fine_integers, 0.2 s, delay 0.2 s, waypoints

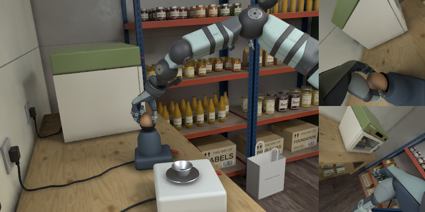R 489 28 1236, 0 0 -100, 100 0 0, 81, tips 13 -10 103, 18 89 104, 3 90 105, -11 90 102. L 575 479 1042, 0 0 -100, -94 -33 0, 41, tips 13 -8 105, 20 -61 106, 5 -60 105, -8 -36 46. Camera -106 1023 1349, 71 -64 -29, -68 -73 -6
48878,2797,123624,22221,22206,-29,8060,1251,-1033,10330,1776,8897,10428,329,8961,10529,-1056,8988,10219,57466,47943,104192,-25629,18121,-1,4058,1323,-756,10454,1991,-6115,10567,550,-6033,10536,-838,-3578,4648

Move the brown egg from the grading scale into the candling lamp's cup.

48948,2849,123594,22224,22205,-19,8060,1251,-1032,10330,1776,8897,10428,329,8961,10529,-1056,8988,10219,57558,48037,104086,-25742,18095,110,4322,1326,-646,10449,2014,-6322,10557,553,-6218,10535,-834,-3534,4682
